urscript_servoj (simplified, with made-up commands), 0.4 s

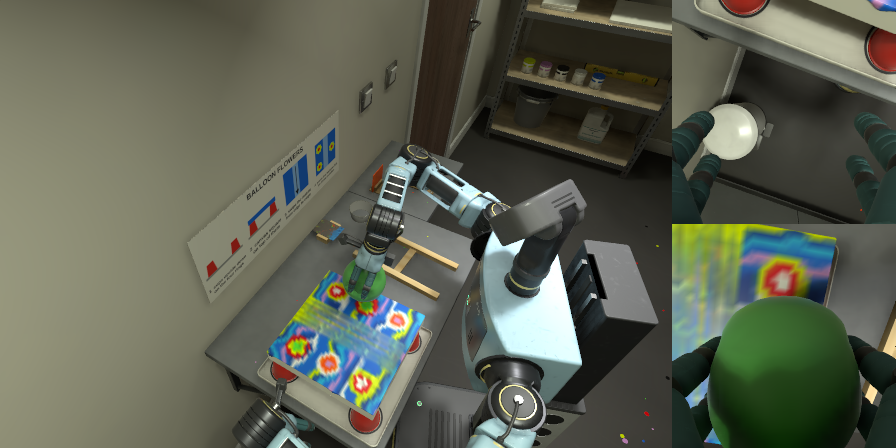R joints 100 39 -79 124 -84 100 5, 383 -96 214, 17 -2 -98, -18 -98 -1, 75, tips 19 -45 131, 19 47 131, -19 49 130, -19 -48 130. L joints 84 64 -76 93 -78 90 -151, 497 289 151, 0 -29 -96, -100 0 0, 100, tips 19 58 131, 19 -58 131, -19 -58 131, -19 58 131. Torso joints 639. Base. Camera 320 574 1095, 14 -69 -71, -98 -19 -1
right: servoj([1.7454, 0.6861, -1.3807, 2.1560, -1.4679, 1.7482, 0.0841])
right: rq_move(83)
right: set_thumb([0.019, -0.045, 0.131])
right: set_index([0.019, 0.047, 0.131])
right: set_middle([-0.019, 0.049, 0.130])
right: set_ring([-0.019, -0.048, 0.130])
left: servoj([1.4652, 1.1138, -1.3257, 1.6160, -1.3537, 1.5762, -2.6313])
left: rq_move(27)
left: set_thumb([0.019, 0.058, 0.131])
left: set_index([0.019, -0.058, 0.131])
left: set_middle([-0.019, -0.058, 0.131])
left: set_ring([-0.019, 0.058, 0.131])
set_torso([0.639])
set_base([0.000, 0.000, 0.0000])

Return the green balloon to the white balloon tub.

right: servoj([1.7271, 1.1474, -1.3691, 2.2062, -1.4811, 1.7600, -0.2769])
right: rq_move(113)
right: set_thumb([0.019, -0.041, 0.132])
right: set_index([0.019, 0.041, 0.132])
right: set_middle([-0.019, 0.043, 0.131])
right: set_ring([-0.019, -0.042, 0.131])
left: servoj([1.4647, 1.1129, -1.3266, 1.6155, -1.3552, 1.5757, -2.6312])
left: set_index([0.019, -0.057, 0.131])
set_base([0.000, 0.000, -0.0001])
